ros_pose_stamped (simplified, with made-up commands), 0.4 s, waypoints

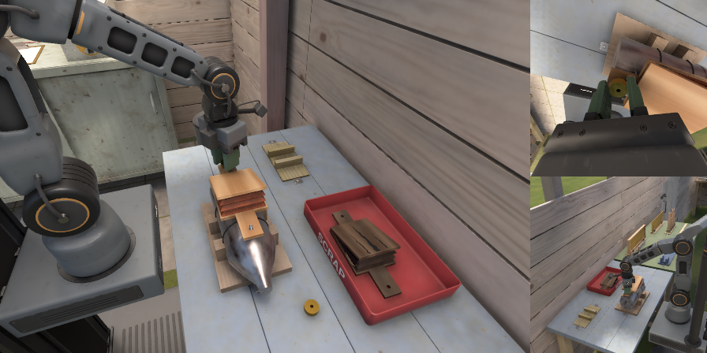R 374 49 164, 0 0 -100, 49 -87 0, 27. Camera 290 -488 564, 24 73 -64, 95 -32 -1
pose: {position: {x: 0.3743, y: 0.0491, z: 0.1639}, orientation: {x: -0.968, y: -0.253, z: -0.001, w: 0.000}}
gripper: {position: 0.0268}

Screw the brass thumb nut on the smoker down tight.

pose: {position: {x: 0.3746, y: 0.0490, z: 0.1639}, orientation: {x: -0.988, y: -0.154, z: -0.001, w: 0.000}}
gripper: {position: 0.0418}
